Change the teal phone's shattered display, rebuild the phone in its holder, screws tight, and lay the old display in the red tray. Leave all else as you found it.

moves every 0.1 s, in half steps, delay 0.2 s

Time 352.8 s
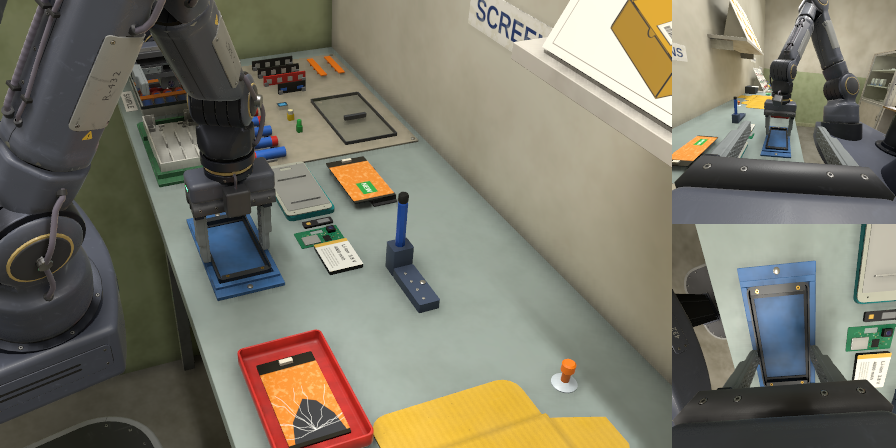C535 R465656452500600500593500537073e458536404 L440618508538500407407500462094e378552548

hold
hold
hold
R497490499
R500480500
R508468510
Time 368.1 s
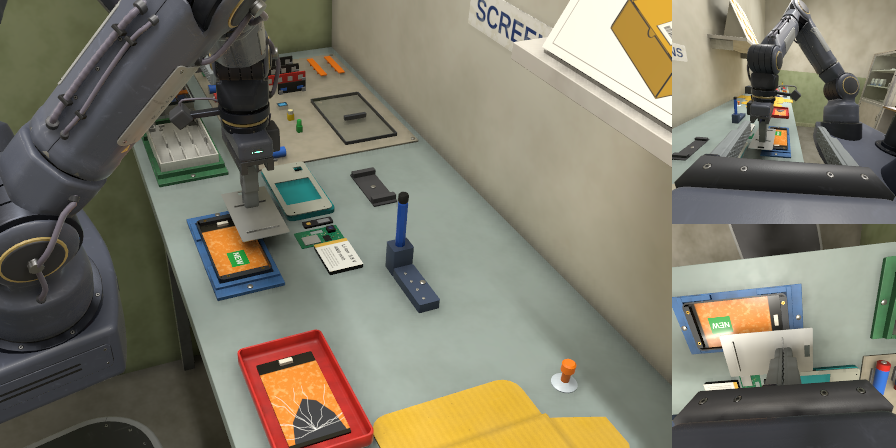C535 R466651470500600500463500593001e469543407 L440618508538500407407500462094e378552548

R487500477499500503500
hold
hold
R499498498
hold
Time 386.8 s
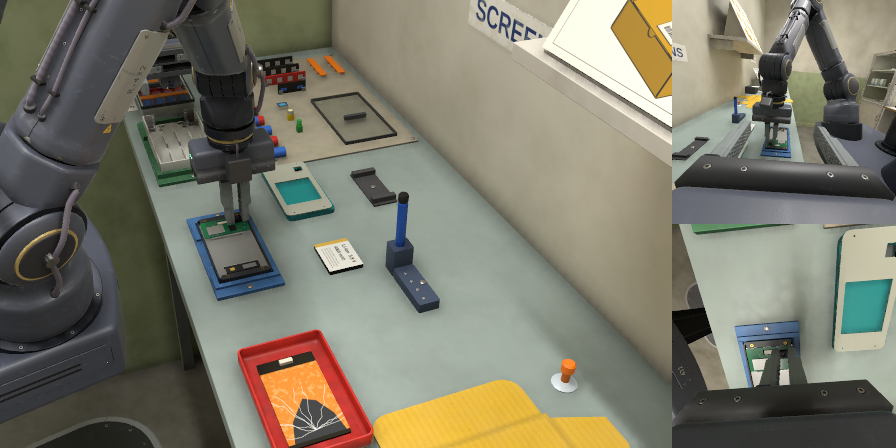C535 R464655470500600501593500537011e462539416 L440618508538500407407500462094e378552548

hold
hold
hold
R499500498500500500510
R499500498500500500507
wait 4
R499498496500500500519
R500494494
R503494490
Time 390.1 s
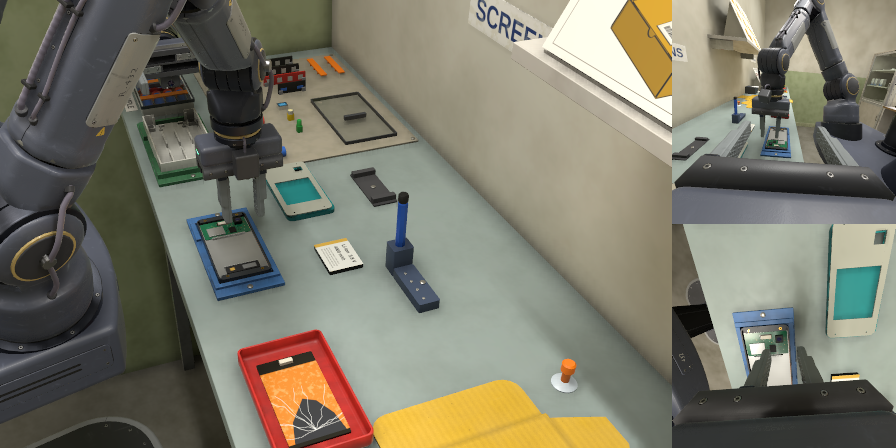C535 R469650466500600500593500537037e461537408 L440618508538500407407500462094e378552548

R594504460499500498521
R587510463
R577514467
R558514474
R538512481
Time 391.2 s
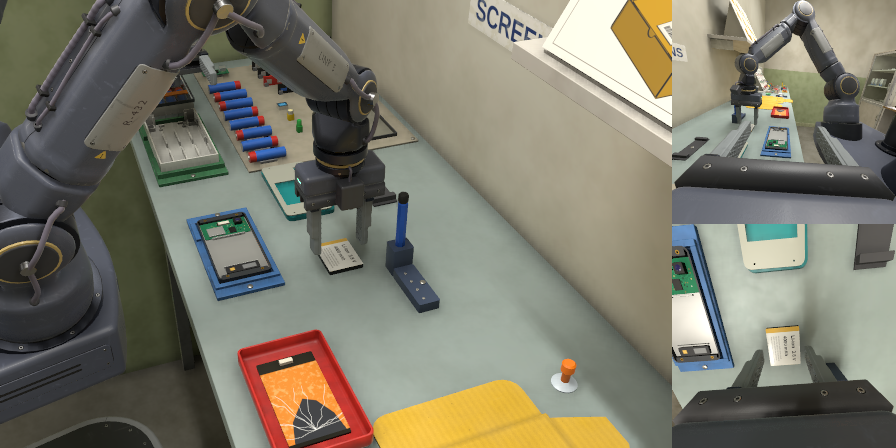C535 R501653453500600500593500537058e469543403 L440618507538500407407500462094e378552548

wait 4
R498510501
R499520503
R498522501
R498516501
R498508501
R497502499
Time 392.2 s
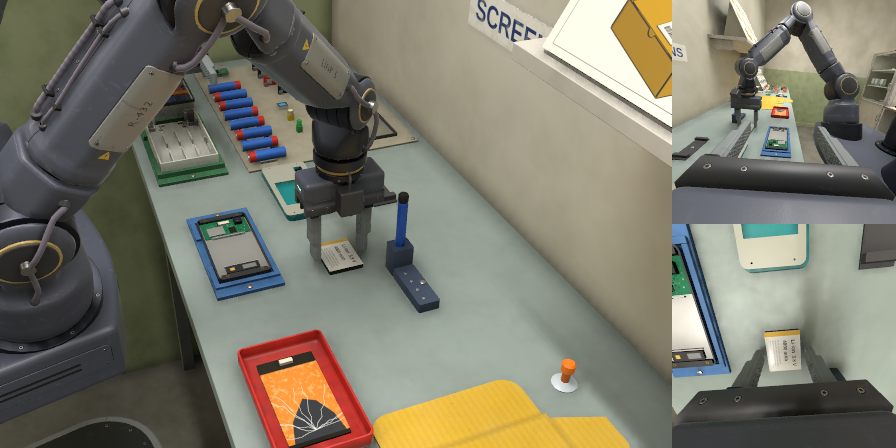C535 R501657454500600500593500537058e472545405 L440618508538500407407500462094e378552548

hold
R499498498500500500493
hold
hold
R497500499500500500493
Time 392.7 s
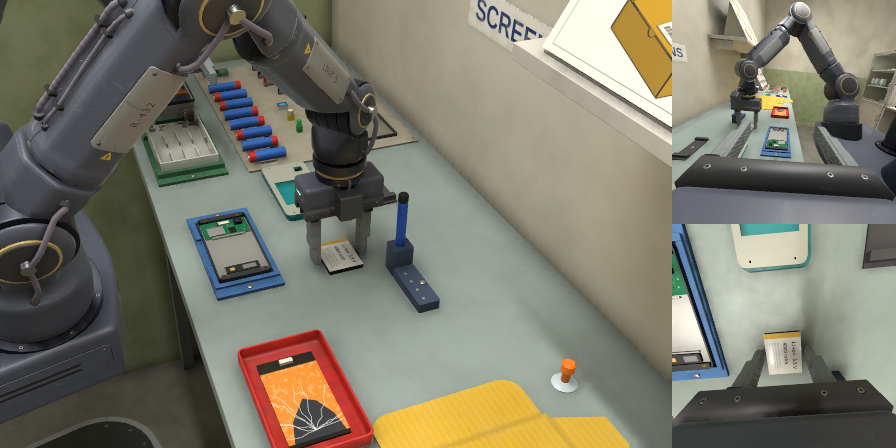C535 R501658454500600500593500537051e472545405 L440618507538500407407500462094e378552548

hold
hold
hold
R497500499500500500493
R497500499500500500504
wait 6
R499490498
R497480499
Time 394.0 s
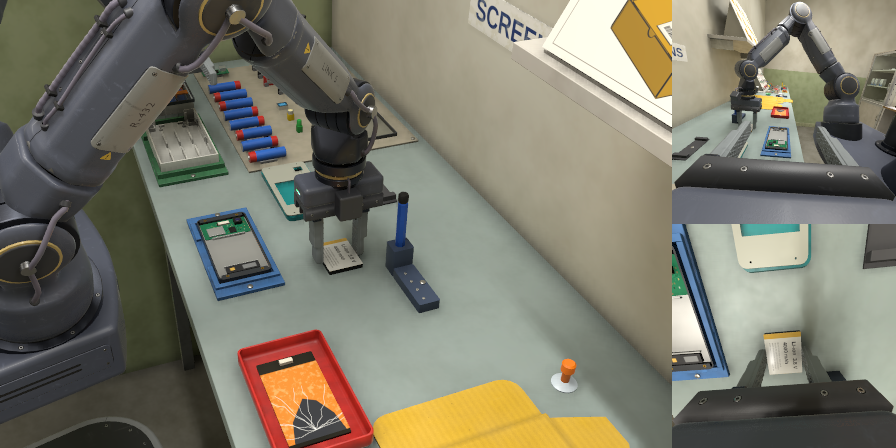C535 R501658454500600500593500537049e472545405 L440618507538500407407500462094e378552548

R489472500
R474468499
R446474499
R421486500
R408496499
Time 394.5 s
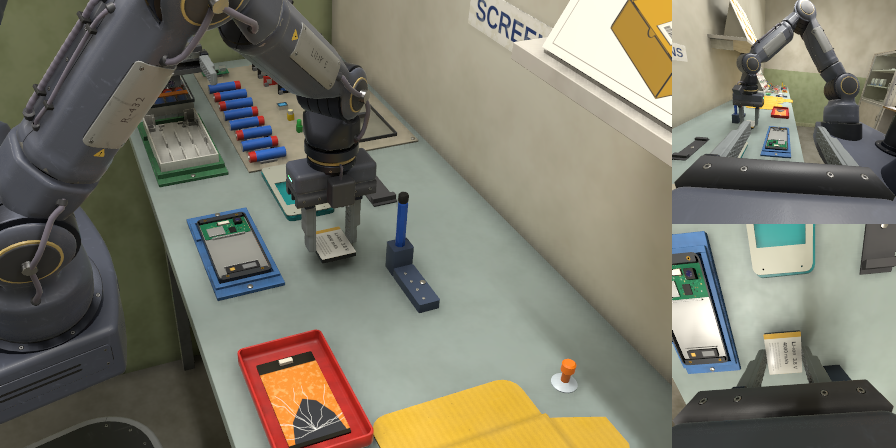C535 R495652454500600500593500537049e466541402 L440618507538500407407500462094e378552548

R403500498
R408500499
R416502499
R437502498
R459500498
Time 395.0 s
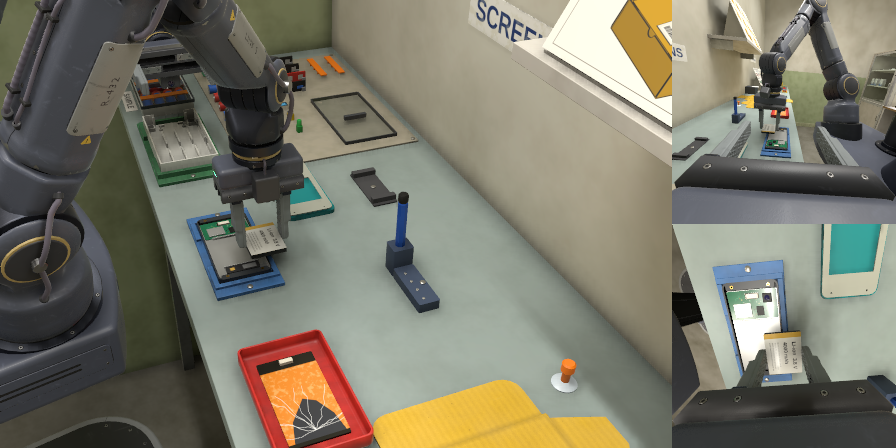C535 R470652454501600500593500537049e458535402 L440618507538500407407500462094e378552548

R478500500
hold
hold
hold
R499498498
hold
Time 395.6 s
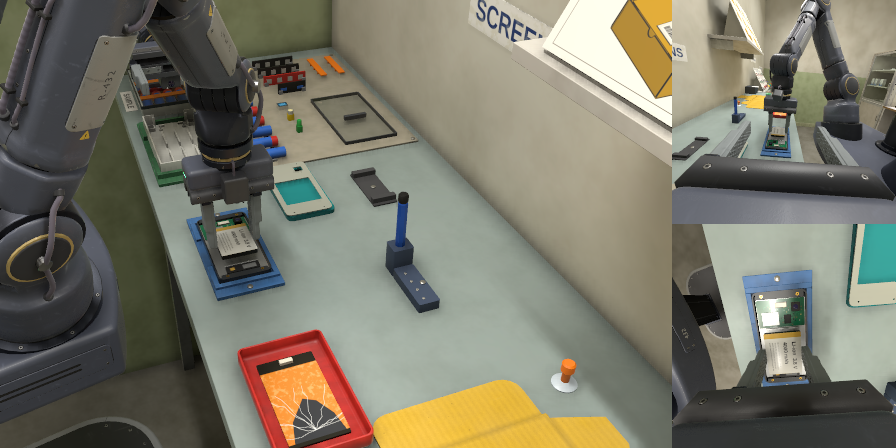C535 R465652454500600499593500537049e456535402 L440618508538500407407500462094e378552548

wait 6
R499506498
R497514499
R497514499500502500500
R499508498
R499506498
R499506498
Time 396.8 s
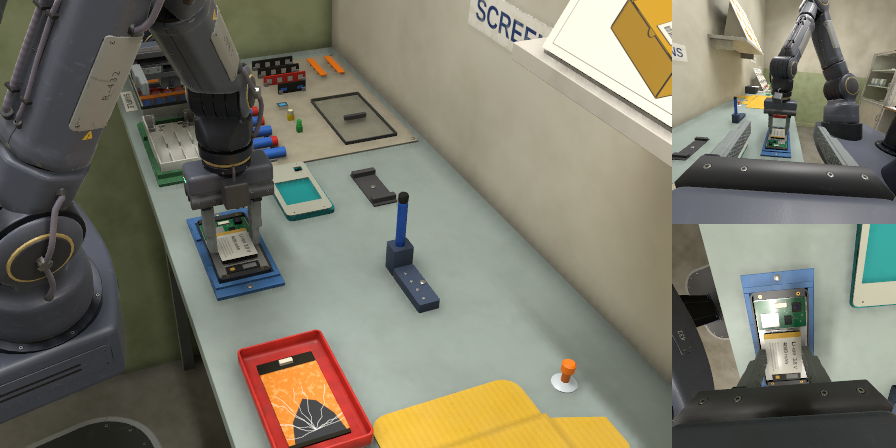C535 R465654454500600499593500536049e458536404 L440618508538500407407500462094e378552548

R499506498
R499510498
hold
hold
R499502498
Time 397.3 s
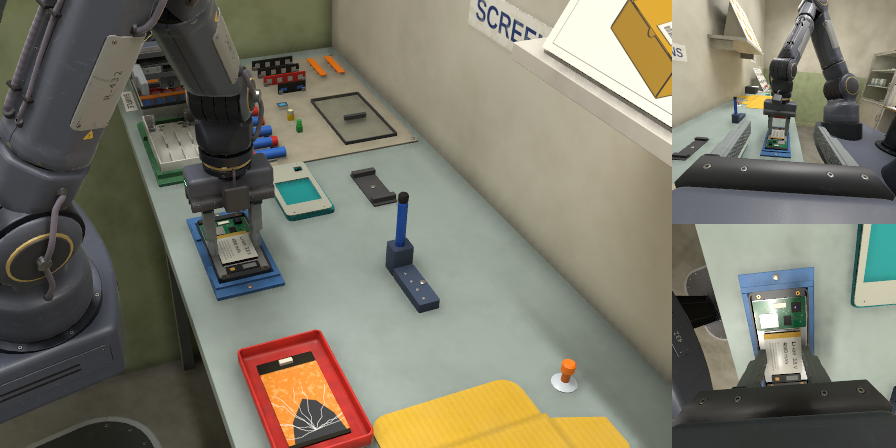C535 R465655454500600499593500537049e458536405 L440618507538500407407500462094e378552548

R499498498500500500510
R499498498500500500509
hold
hold
hold
R497498499
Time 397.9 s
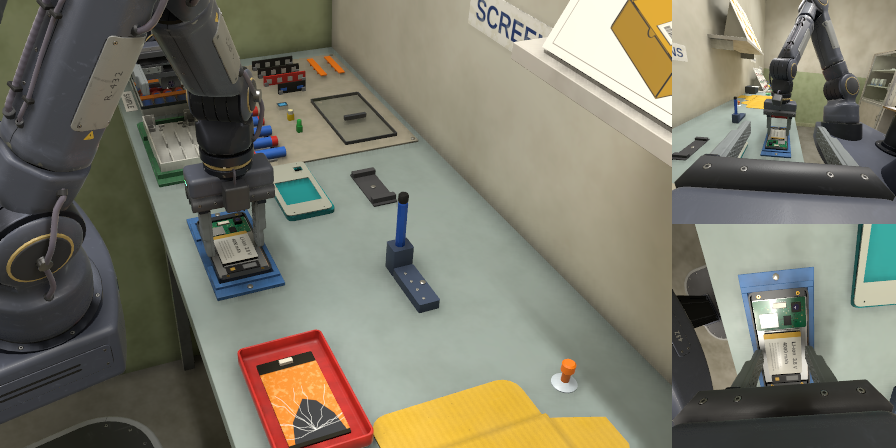C535 R465655454500600499593500537058e458536405 L440618508538500407407500462094e378552548

hold
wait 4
R499490498
R500480500
R506474515
R515472535500500500507
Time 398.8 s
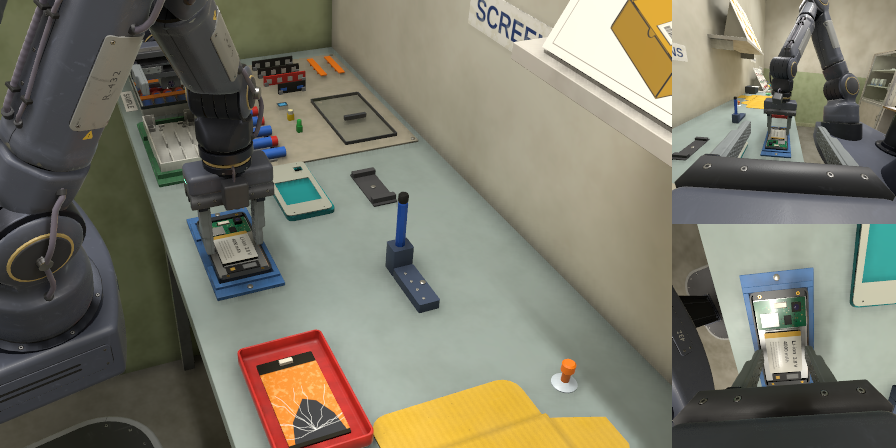C535 R465653454500600499593500537058e457535403 L440618508538500407407500462094e378552548

R528482564
R542494589500500500519
R547500602
R546500605502498499513
R544504599
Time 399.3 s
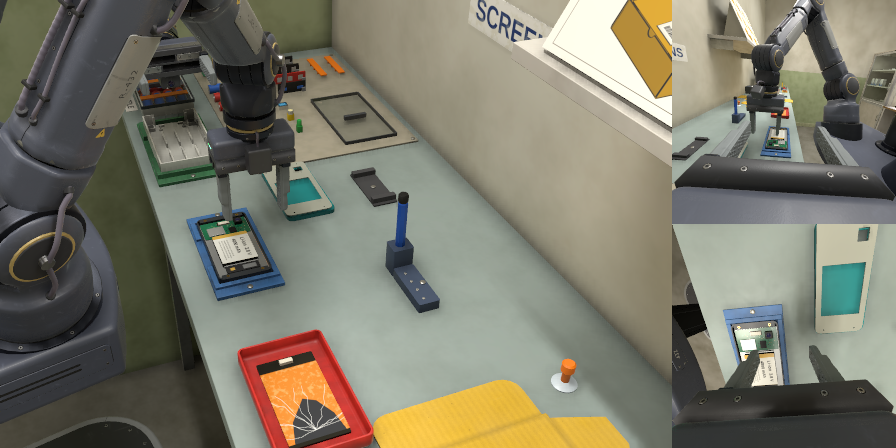C535 R474649473500600499593501537077e464540415 L440618508538500407407500462094e378552548

R541510591502500499500
R533512571
R522510547e520532535
R510506522
hold
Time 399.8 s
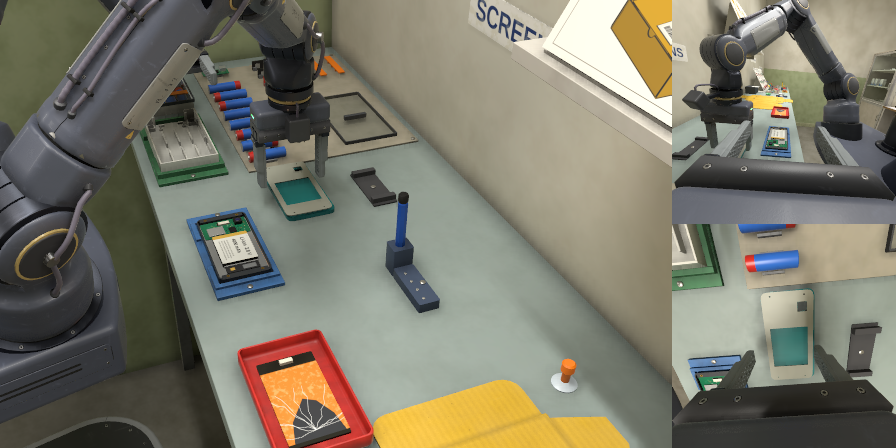C535 R483652495500600500593500537083e471550431 L440618508538500407407500462094e378552548

R499498498
hold
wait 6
R501498497
hold
hold
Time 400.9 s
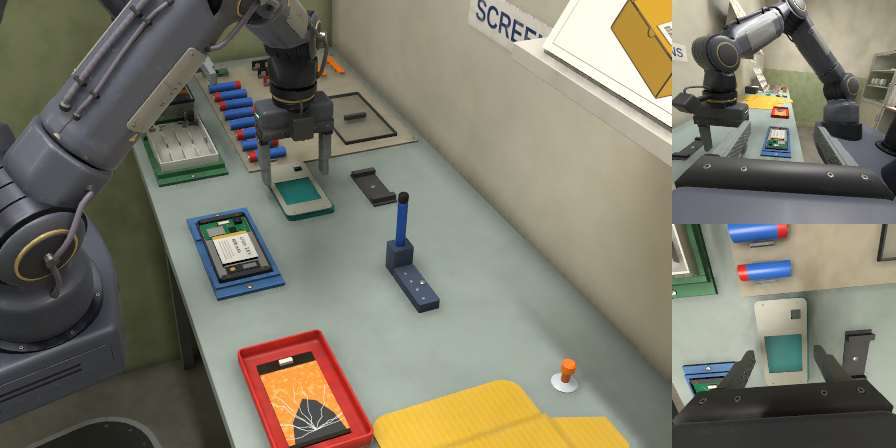C535 R484652496500600500593500537083e471551431 L440618508538500407407500462094e378552548

hold
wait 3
R499512498
R497522499500502500500
R497524499
R499518498
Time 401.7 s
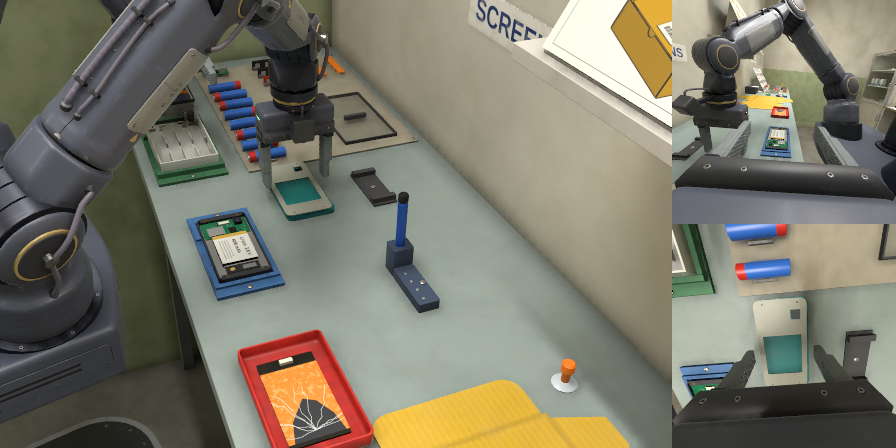C535 R484655496500600500593500537083e472552432 L440618508538500407407500462094e378552548

R499510498
hold
hold
R499498498500500500460
R499498498500500500460
R499498498500500500460
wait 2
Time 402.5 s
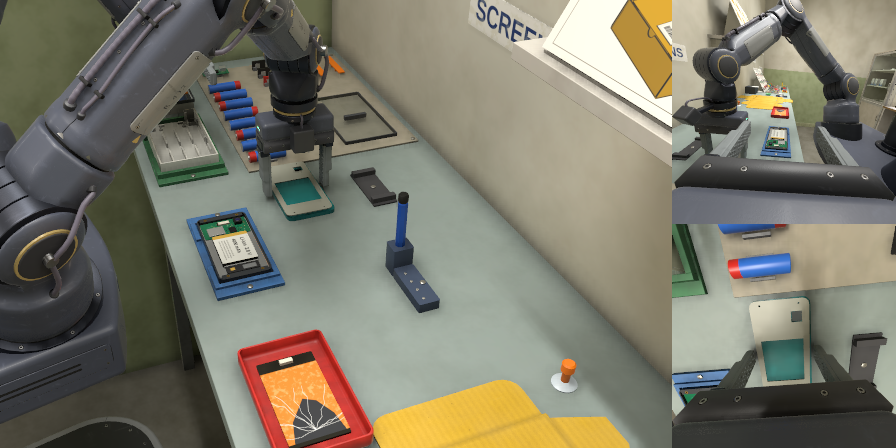C535 R484657496500600500593500536083e472553433 L440618508538500407407500462094e378552548

R499498498502500499490
R499498498502500499490
R499500498500502500490
hold
R499500498500500500500
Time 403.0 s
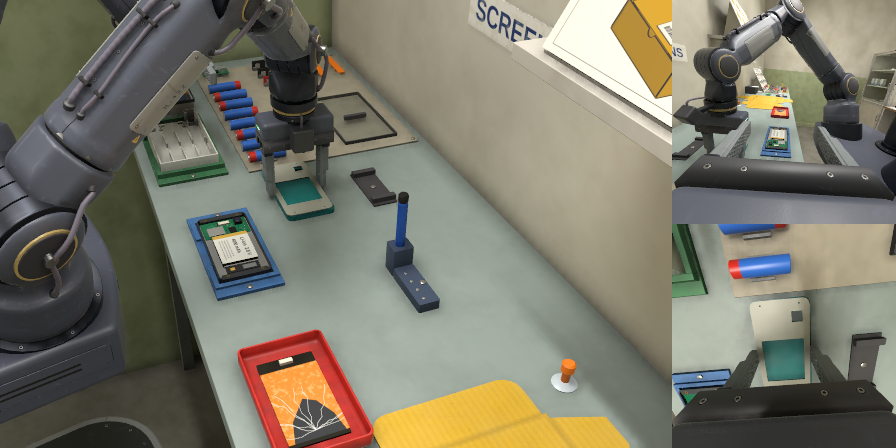C535 R484657496500600500593500536073e472553433 L440618508538500407407500462094e378552548

hold
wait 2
R499490498
R497480497
R490472485
R483468466
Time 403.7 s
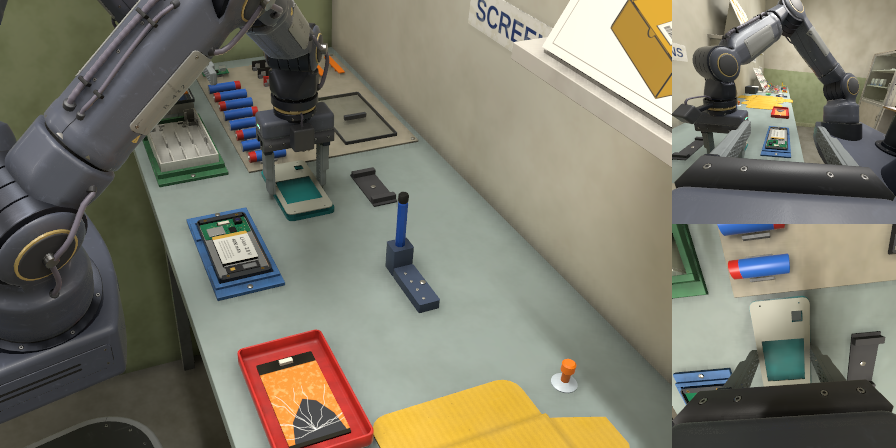C535 R484655496500600500593500536073e472552432 L440618508538500407407500462094e378552548

R470478437
R456492412
R449500399500498500500
R449502398
R451502403
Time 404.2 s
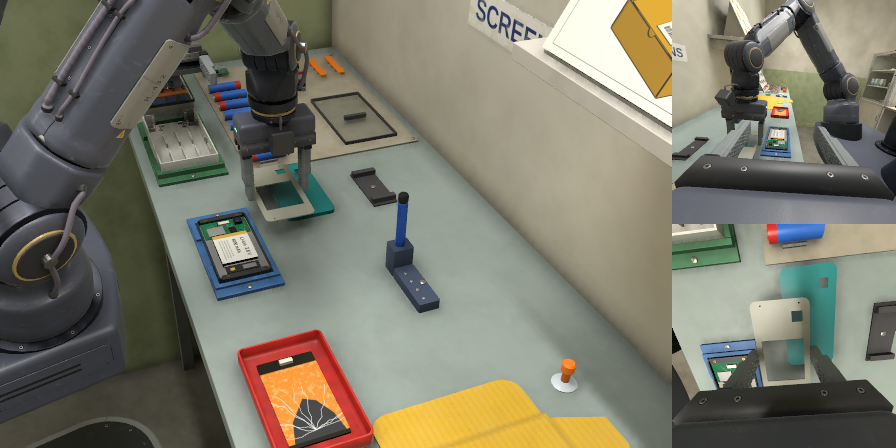C535 R475651478501600500593499536073e466542418 L440618508538500407407500462094e378552548

R453502411
R464502428
R476500453
R487500477
hold
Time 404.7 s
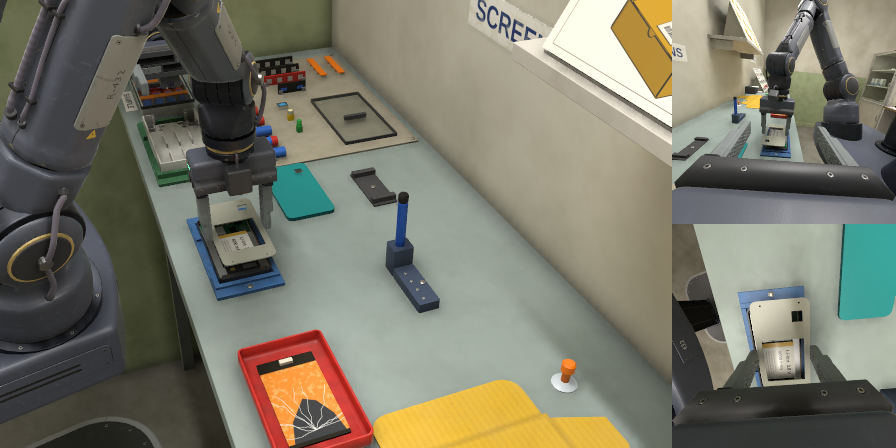C535 R464652457500600500593500537073e457535404 L440618507538500407407500462094e378552548

hold
hold
R499498498
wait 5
R497508499
R497514499500498500500
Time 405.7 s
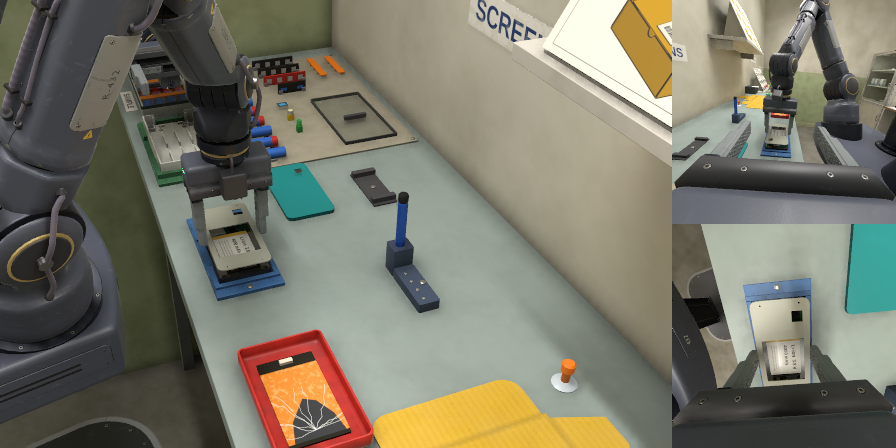C535 R464652456500600500593500537073e457535404 L440618508538500407407500462094e378552548

R499514498
R499510498
R499506498
hold
hold
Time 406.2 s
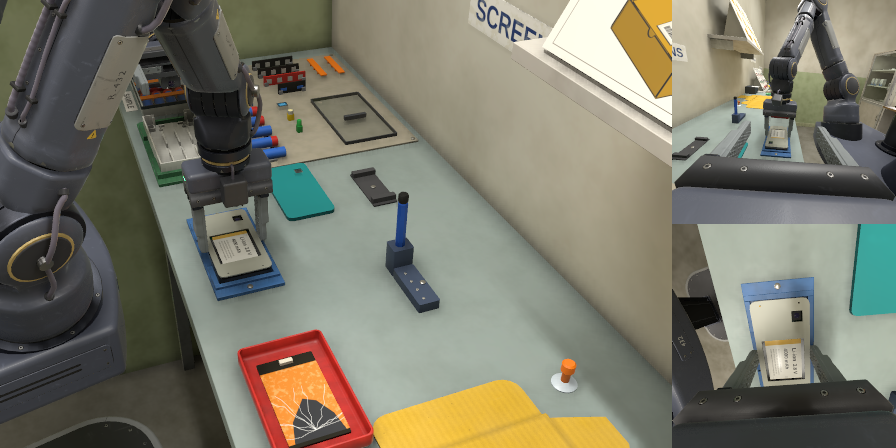C535 R464655456500600500593500537073e459536406 L440618508538500407407500462094e378552548

R498500501500500500510
R498500501500500500506
hold
R499498498
hold
hold
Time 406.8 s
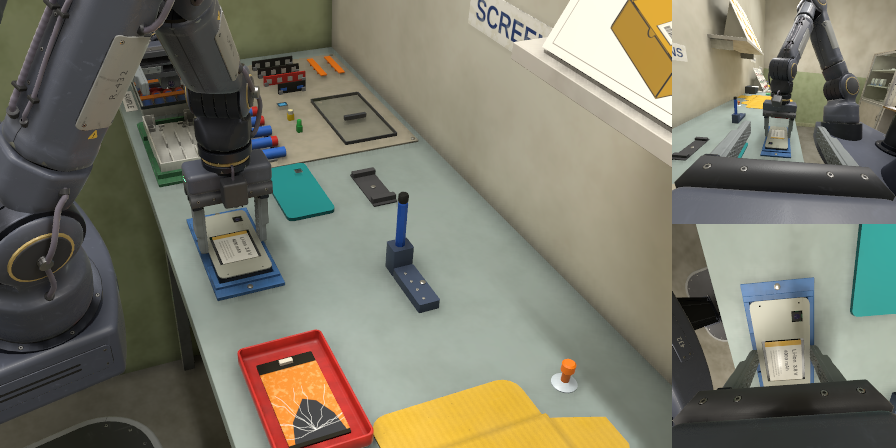C535 R464655456500600500593500537081e459536406 L440618508538500407407500462094e378552548

hold
R497496499
R498492501500500500484
R500492500
hold
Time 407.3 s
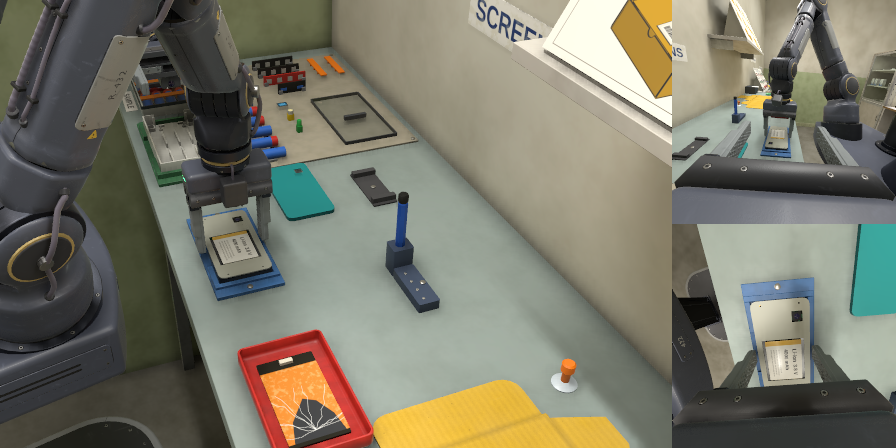C535 R464654456500600500593500537065e459536406 L440618508538500407407500462094e378552548

hold
hold
R497502499
R497506499
R499508498
R499508498
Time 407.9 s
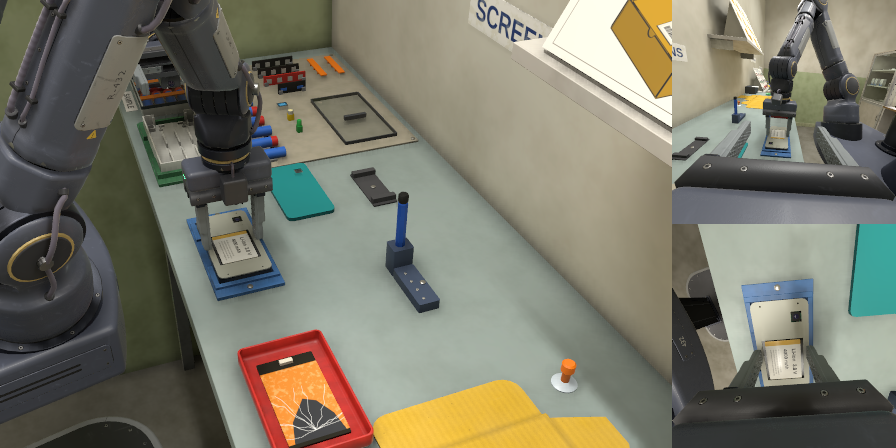C535 R464655456500600500593500537063e459536406 L440618508538500407407500462094e378552548

R499510498
R499514498
hold
hold
R499504498
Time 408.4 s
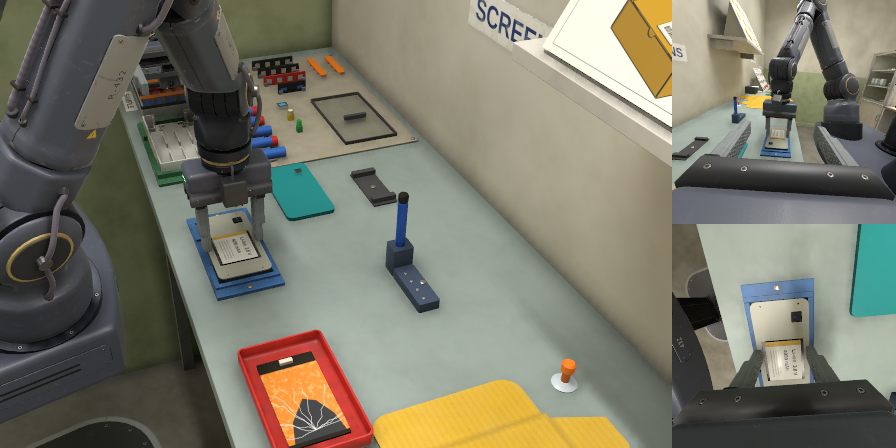C535 R464655456500600500593500537063e459536406 L440618508538500407407500462094e378552548

R499496498
R499488498
R499476498502502499500
R507458497502510499500
R519442495500520500496
R542428493500536500500
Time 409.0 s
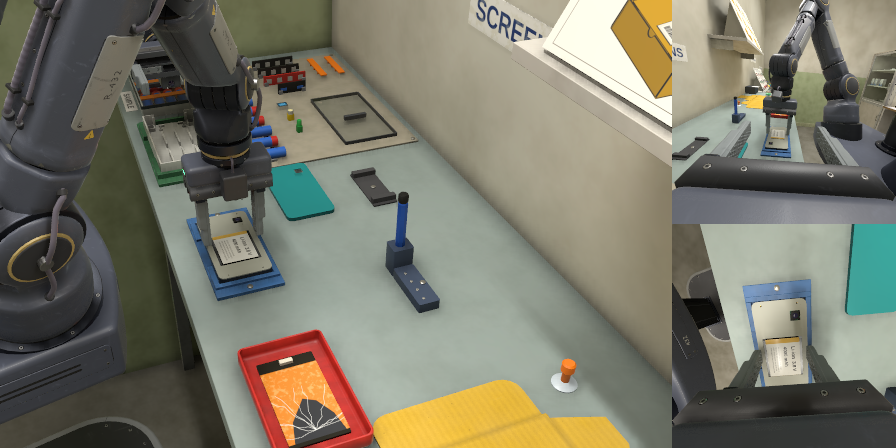C535 R464650456500600500594500534063e456534402 L440618508538500407407500462094e378552548

R560420490500552500492
R570420488500562500500
R577428488500566500487
R587444486500572500500
R596460483500576500494
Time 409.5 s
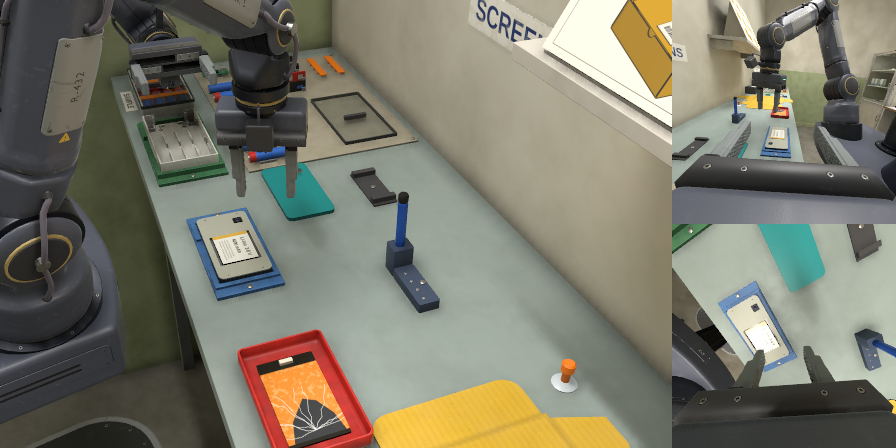C535 R481629454500600500599500486049e449532394 L440618507538500407407500462094e378552548

R604478482500578500500
R607494483500578500493
R603502485500574500500
R599502484499570498497
R576502486499556498500
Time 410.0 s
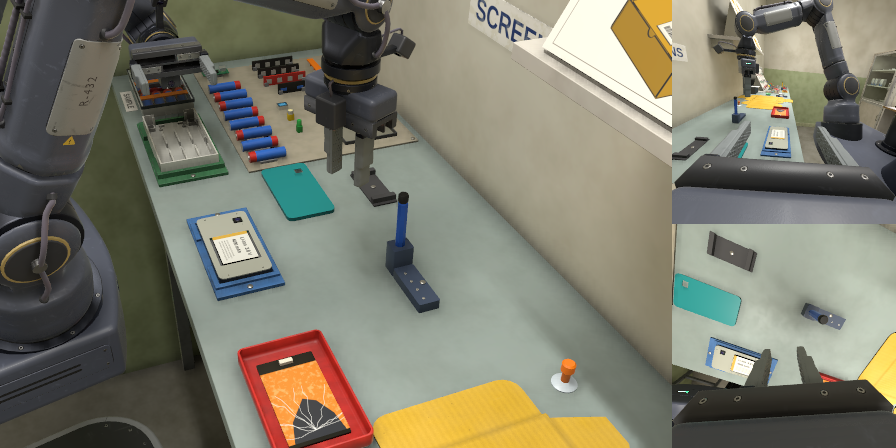C535 R509624450499600500564501423036e457535399 L440618508538500407407500462094e378552548

R552502491499538498500
R524500495499518498500
R506498498500506500500
hold
hold
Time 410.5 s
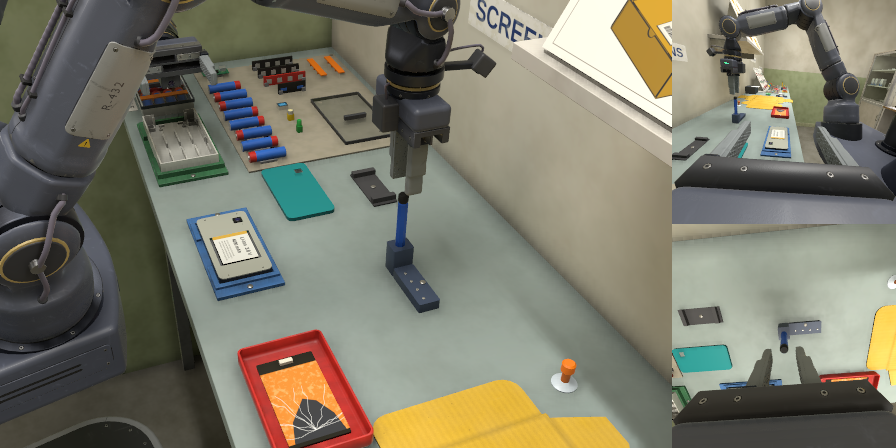C535 R522624448500600500537500407033e463539404 L440618507538500407407500462094e378552548

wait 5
R497500499
hold
R498498501
hold
hold
hold
hold
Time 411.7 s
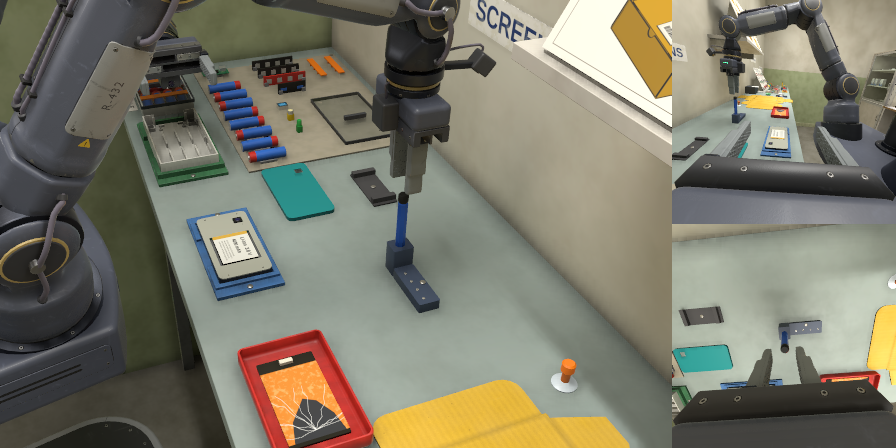C535 R522624448500600500537500407033e463539404 L440618507538500407407500462094e378552548

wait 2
R497518497
R497538497
R499550498
R500556500
R497562499
R497560499
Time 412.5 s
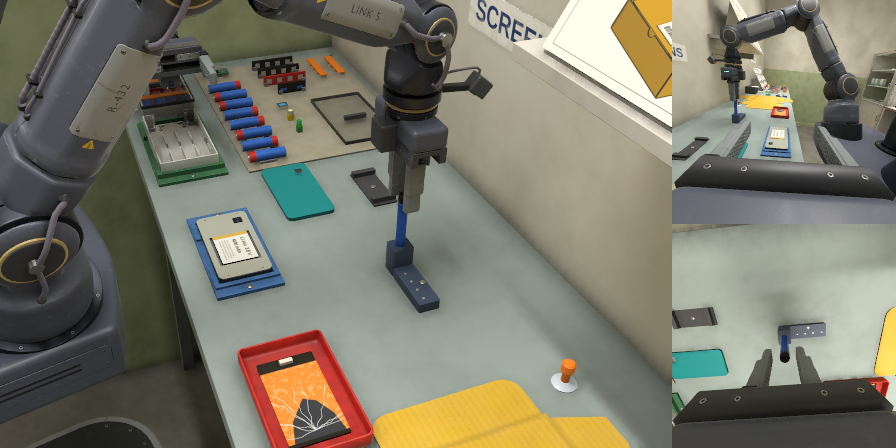C535 R522635448500600500537500407033e466541406 L440618507538500407407500462094e378552548

R499548498
R499534498
R497516499
R497504499
hold
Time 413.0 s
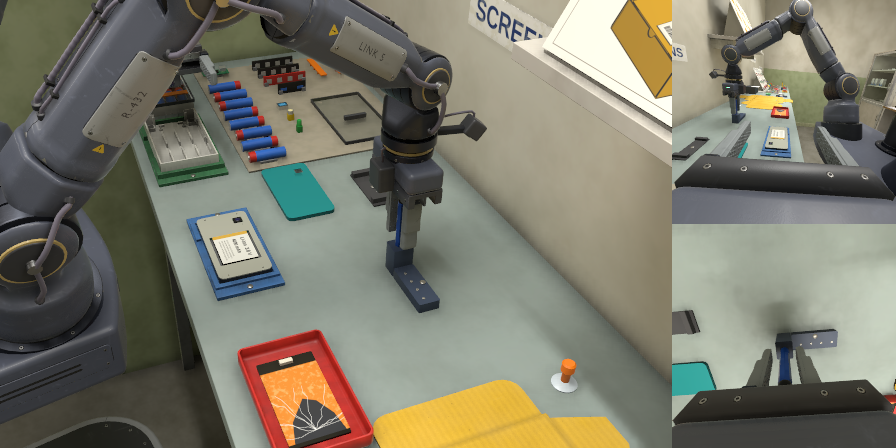C535 R522647448500600500537500407033e470544408 L440618507538500407407500462094e378552548

R500498500502500499467
hold
hold
R497498499
hold
hold
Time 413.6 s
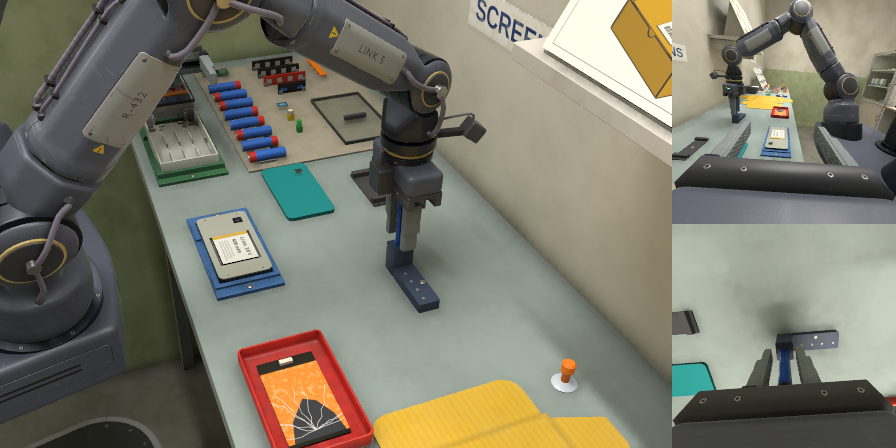C535 R522647448500600501537501407022e470544408 L440618507538500407407500462094e378552548

hold
hold
R497490499
R497482499
R497470499
R497460499
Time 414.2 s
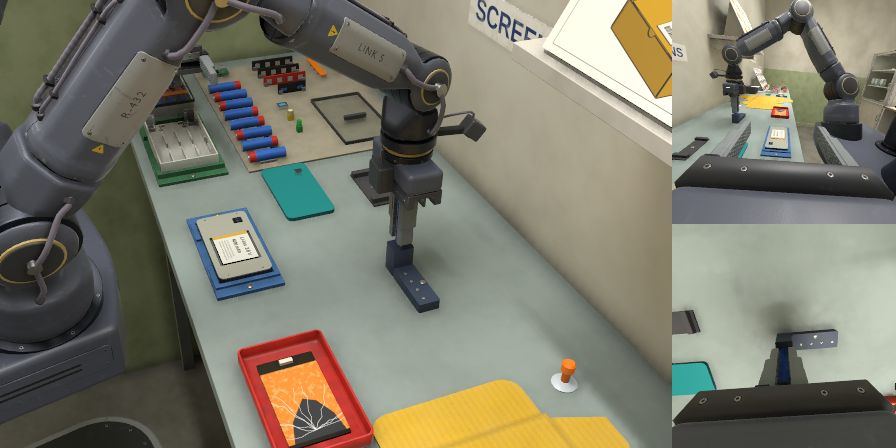C535 R522645448500600501537500407012e469543407 L440618507538500407407500462094e378552548

R497456499
R499458498498496501500
R503474490498478501500
R507492478500454500500
R510502469502426499500
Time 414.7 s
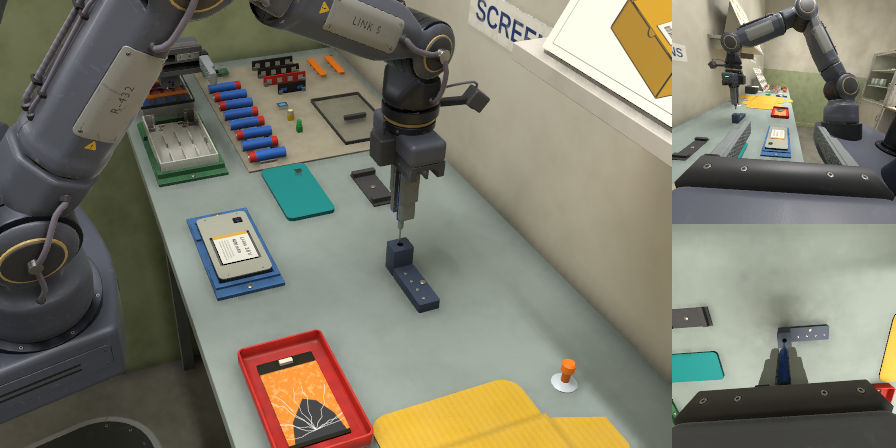C535 R522635448500600500544500410012e466541405 L440618508538500407407500462094e378552548

R511506462500404500500
R512508459499394498500
R513508456499390498500
R513510455500394500500
R513514455500404500500
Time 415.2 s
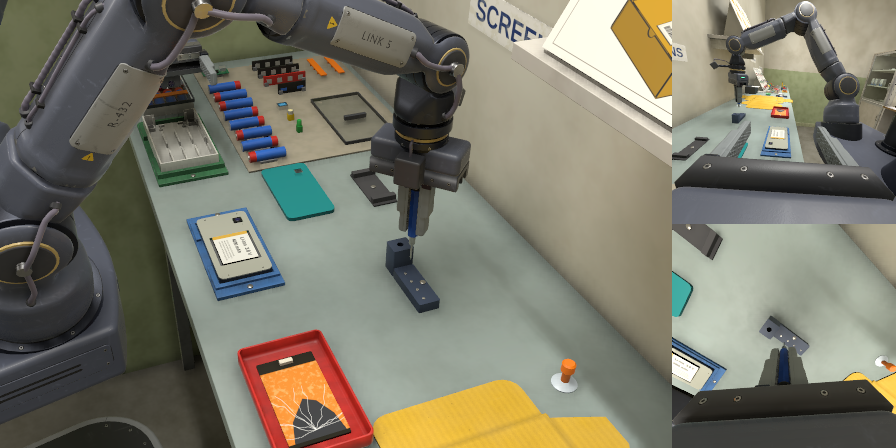C535 R526637437500600500597500477012e468543397 L440618507538500407407500462094e378552548

R512514459500424500500e511514468
R508510469500448500500
R504504481500474500500
R500500496500492500500
hold
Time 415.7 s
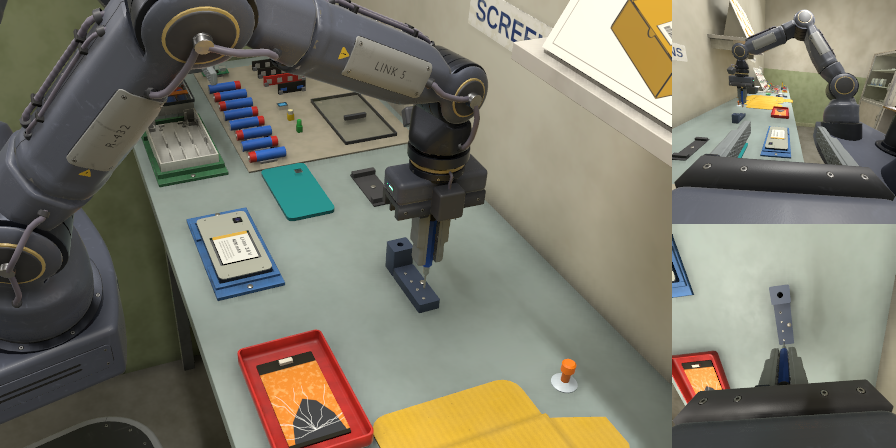C535 R529640428500600500593500536012e470545390 L440618507538500407407500462094e378552548

hold
R497498499
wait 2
R497504499
R496510500
R497510499
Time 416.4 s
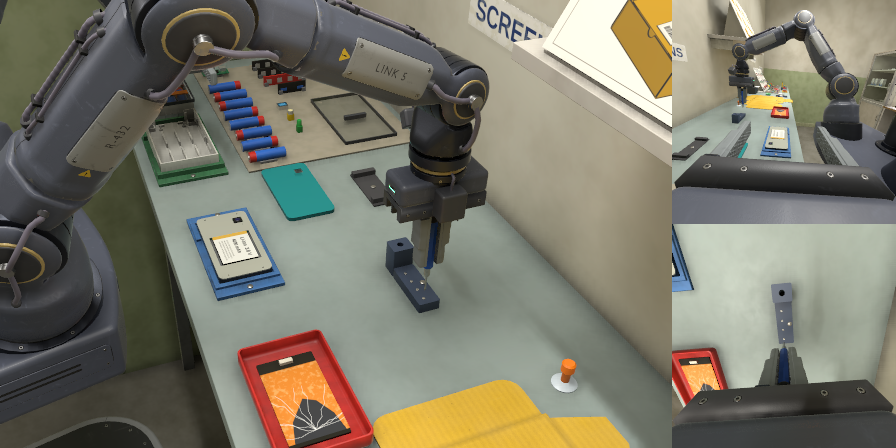C535 R529641428500600500593500537012e470546390 L440618507538500407407500462094e378552548

R497506499
R497504499
hold
hold
hold
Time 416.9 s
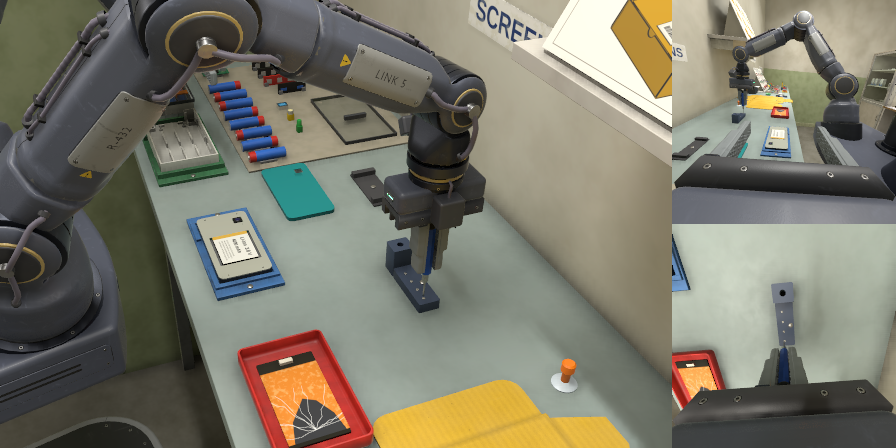C535 R528643428500600500593500537012e471546390 L440618507538500407407500462094e378552548

R500500500
R500502500
R500504500
hold
R497500499
hold
R497496499
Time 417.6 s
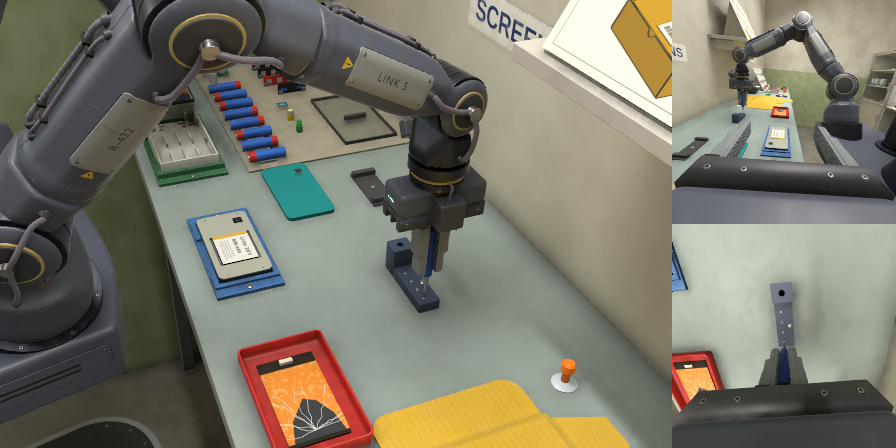C535 R529643428500600500593500537012e471546390 L440618507538500407407500462094e378552548

R497494499
R498490501
R498488501
R499486498
R499484498
hold
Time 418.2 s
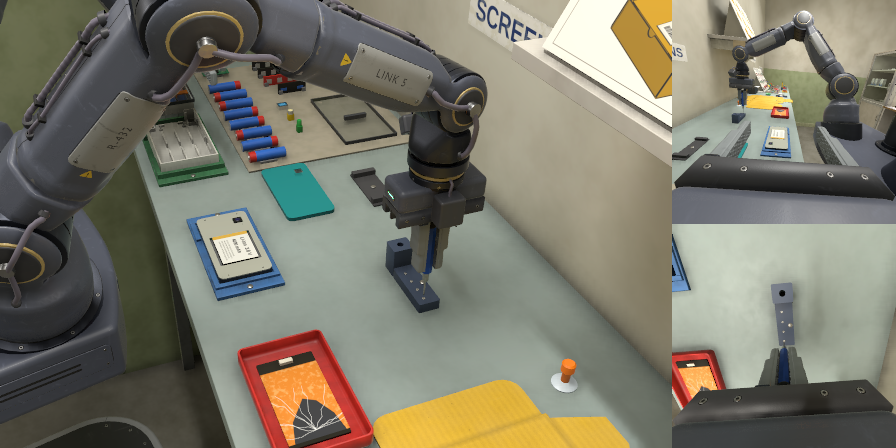C535 R528642428500600500593500537012e470546390 L440618507538500407407500462094e378552548

R498494501
hold
hold
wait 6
R497506499
R497512499
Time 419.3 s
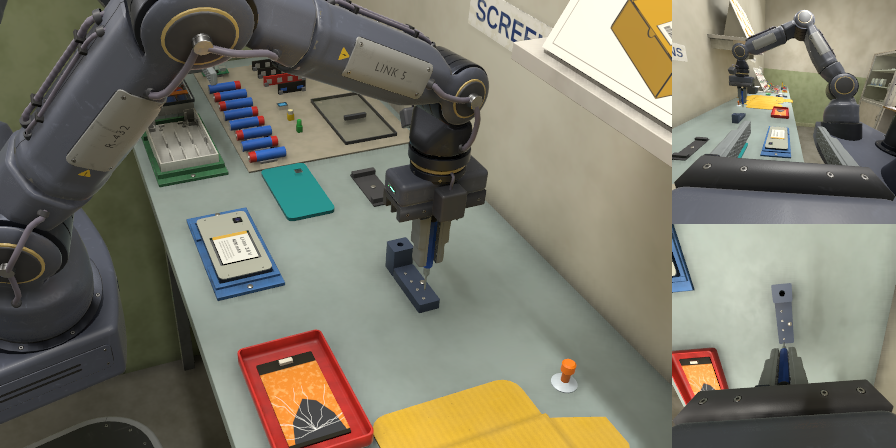C535 R529640428500600500593500537012e470545390 L440618507538500407407500462094e378552548

R497512499
R499506498
R499502498
R498500501
hold
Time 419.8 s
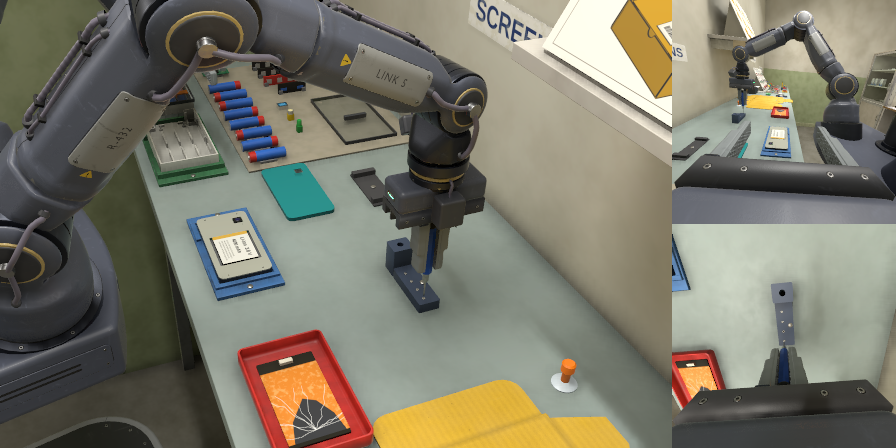C535 R529643428500600500593500537012e471546390 L440618507538500407407500462094e378552548

hold
R499500498
R499502498
R499504498
R497504499
hold
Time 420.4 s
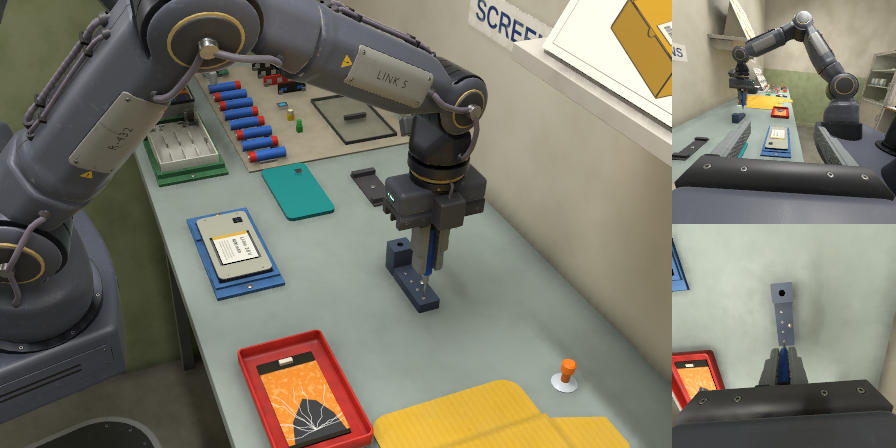C535 R529643428500600500593500537012e471546390 L440618507538500407407500462094e378552548

hold
R497496499
R497494499
R497490499
R498488501
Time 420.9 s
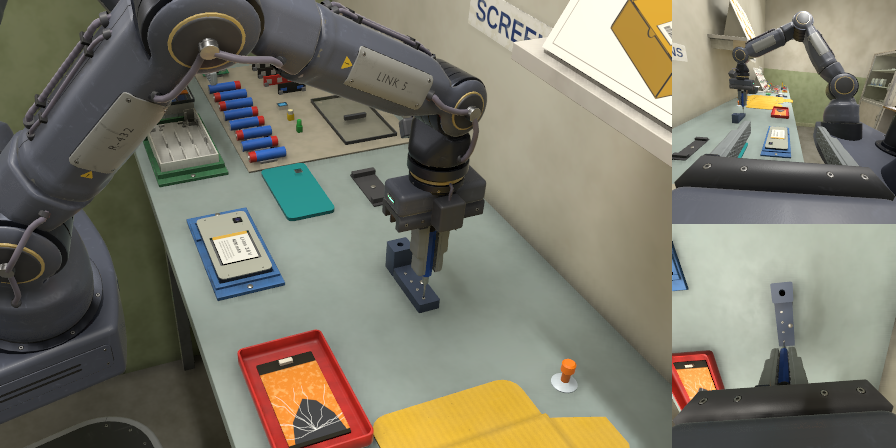C535 R528643428500600500593500537012e471546390 L440618507538500407407500462094e378552548

R500486500
R499484498
R497488499
hold
hold
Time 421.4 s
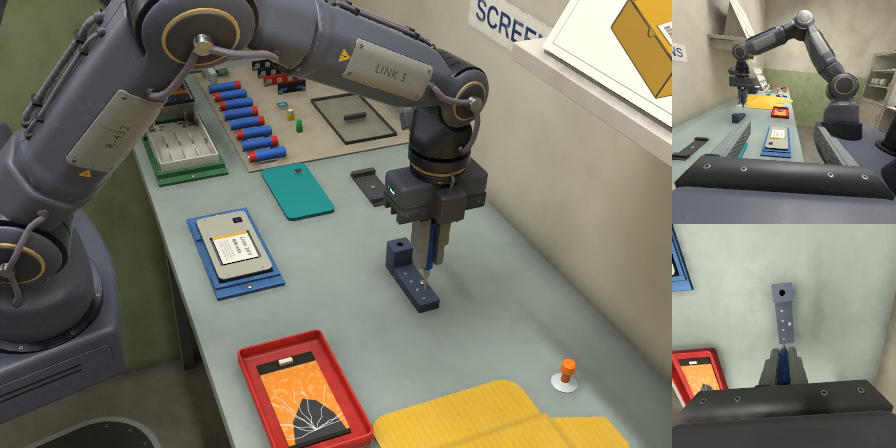C535 R528640428500600500593500537012e470545390 L440618507538500407407500462094e378552548

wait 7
R500504500
R498510501
R498512501
R497508499
R499504498
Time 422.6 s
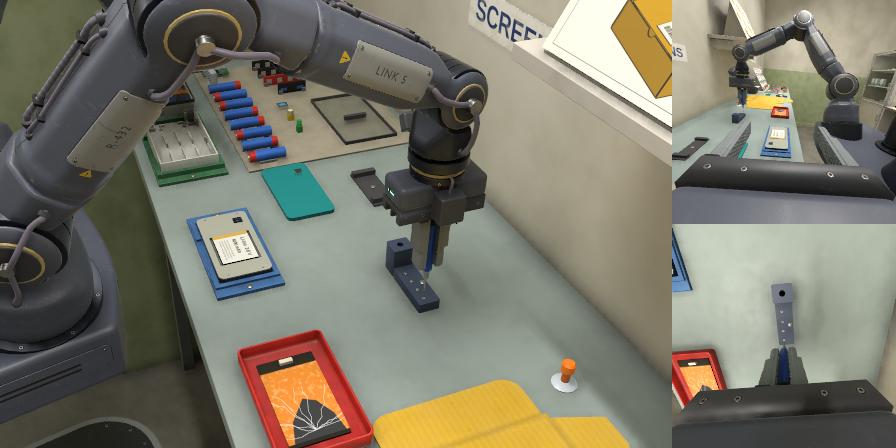C535 R528642429500600500593500537012e471546390 L440618507538500407407500462094e378552548

hold
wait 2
R498500501
R497502499
R497504499
hold
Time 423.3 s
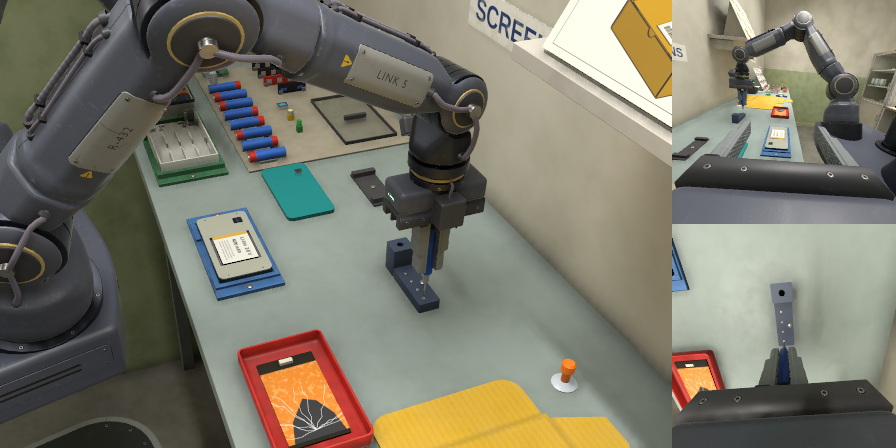C535 R529643429500600500593500537012e471546390 L440618507538500407407500462094e378552548

hold
hold
hold
R497494499
R497490499
R498488501
